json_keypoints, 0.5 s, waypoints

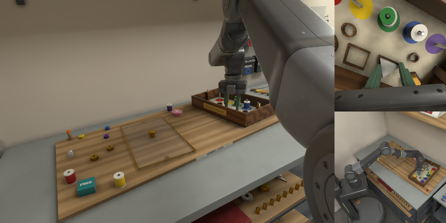R 772 -84 46, 0 0 -100, -47 -88 0, 37. Base. Camera -32 171 381, 93 4 -38, 1 -100 -9
{"arm": {"points": [771.7, -83.5, 166.0, 785.0, -58.6, 46.0, 758.2, -108.8, 46.1]}, "base": [0.0, 0.0, 0.000]}

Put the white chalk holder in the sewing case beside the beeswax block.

{"arm": {"points": [771.3, -83.4, 164.9, 787.7, -51.7, 44.9, 754.4, -115.4, 45.0]}, "base": [-0.1, 0.0, 0.000]}
